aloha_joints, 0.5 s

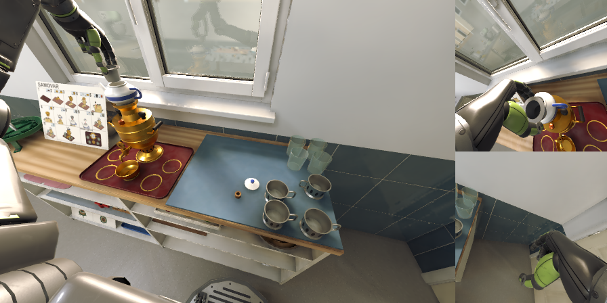R joints 124 93 -84 124 79 -104 52, 340 -441 303, -1 -1 -100, 88 -48 0, 38, tips 15 10 124, 15 84 125, 6 43 74, -10 40 66, -22 39 60. L joints 120 57 -80 62 69 -97 26, 528 512 409, -1 -1 -100, -88 -48 1, 58, tips 15 -10 125, 24 -83 125, 6 -83 125, -10 -41 61, -21 -40 55. Torso joints 330. Base. Head 14 43. Camera 101 21 544, 71 18 -68, 25 -97 0
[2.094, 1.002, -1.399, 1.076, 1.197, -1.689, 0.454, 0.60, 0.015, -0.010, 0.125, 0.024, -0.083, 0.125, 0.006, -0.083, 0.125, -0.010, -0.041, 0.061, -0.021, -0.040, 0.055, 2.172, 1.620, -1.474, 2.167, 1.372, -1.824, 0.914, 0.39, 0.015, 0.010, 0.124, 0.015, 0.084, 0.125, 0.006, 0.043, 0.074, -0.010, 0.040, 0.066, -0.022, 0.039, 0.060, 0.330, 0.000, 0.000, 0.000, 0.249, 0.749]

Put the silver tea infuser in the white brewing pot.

[2.068, 0.936, -1.402, 0.895, 1.164, -1.609, 0.365, 0.45, 0.015, -0.014, 0.125, 0.023, -0.082, 0.125, 0.006, -0.081, 0.125, -0.010, -0.041, 0.061, -0.021, -0.040, 0.056, 2.172, 1.619, -1.474, 2.166, 1.372, -1.824, 0.913, 0.40, 0.015, 0.011, 0.124, 0.015, 0.083, 0.125, 0.006, 0.043, 0.075, -0.010, 0.040, 0.066, -0.021, 0.039, 0.060, 0.330, 0.000, 0.000, 0.000, 0.248, 0.749]
